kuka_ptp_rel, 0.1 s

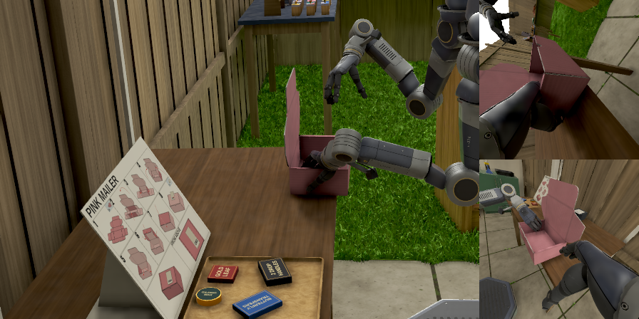R joints 57 35 -25 101 75 -116 -21, 396 -269 952, -20 39 -90, 78 62 9, 96, tips 15 -12 123, 21 106 124, 4 107 125, -13 107 122, -28 104 102. L joints 20 13 -19 95 49 -77 -105, 501 93 805, 58 -10 -81, 9 99 -6, 5, tips 11 -39 123, 21 -59 124, 4 -59 124, -13 -59 121, -27 -60 109. Torso joints 544. Base. Camera 388 1920 1595, 16 -92 -36, -99 -14 -7

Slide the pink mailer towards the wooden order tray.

L: PTP_REL {A1 0.01, A2 -0.03, A3 0.00, A4 0.06, A5 -0.01, A6 -0.02, A7 0.01}
L: GRIP(0.2)
L: SET_thumb({thumb_x -1.0, thumb_y -0.3, thumb_z -0.7})
L: SET_index({index_x 0.3, index_y 2.6, index_z -0.7})
L: SET_middle({middle_x 0.8, middle_y 1.1, middle_z -0.1})
SET_base({forward 4.7, left 16.4, turn_left -0.01})
